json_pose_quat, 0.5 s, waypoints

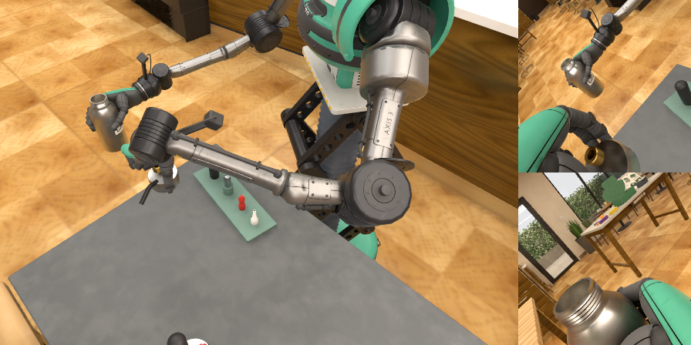R 627 -56 123, 35 90 -27, 93 -36 1, 49, tips 15 13 123, 20 76 125, 4 78 125, -13 82 121, -27 89 109. L 451 257 232, 0 0 -100, -33 94 0, 53, tips 15 -13 124, 24 -80 125, 6 -80 125, -11 -43 56, -22 -42 51. Base. Camera 355 781 794, -12 -66 -74, -98 18 1
{"right": {"position": [0.627, -0.056, 0.123], "rotation": [0.341, -0.655, -0.452, -0.501], "gripper": 0.049, "thumb": [0.015, 0.013, 0.123], "index": [0.020, 0.076, 0.125], "middle": [0.004, 0.078, 0.125], "ring": [-0.013, 0.082, 0.121], "little": [-0.027, 0.089, 0.109]}, "left": {"position": [0.451, 0.257, 0.232], "rotation": [0.002, -0.169, 0.986, 0.001], "gripper": 0.053, "thumb": [0.015, -0.013, 0.124], "index": [0.024, -0.080, 0.125], "middle": [0.006, -0.080, 0.125], "ring": [-0.011, -0.043, 0.056], "little": [-0.022, -0.042, 0.051]}, "base": [0.000, 0.000, 0.000]}

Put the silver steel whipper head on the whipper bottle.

{"right": {"position": [0.574, 0.024, 0.120], "rotation": [0.372, -0.618, -0.531, -0.444], "gripper": 0.034, "thumb": [0.018, 0.054, 0.113], "index": [0.020, 0.054, 0.120], "middle": [0.005, 0.064, 0.121], "ring": [-0.013, 0.075, 0.121], "little": [-0.028, 0.089, 0.109]}, "left": {"position": [0.464, 0.190, 0.238], "rotation": [0.004, -0.179, 0.984, 0.000], "gripper": 0.038, "thumb": [0.016, -0.030, 0.122], "index": [0.024, -0.072, 0.124], "middle": [0.006, -0.071, 0.123], "ring": [-0.011, -0.044, 0.056]}}
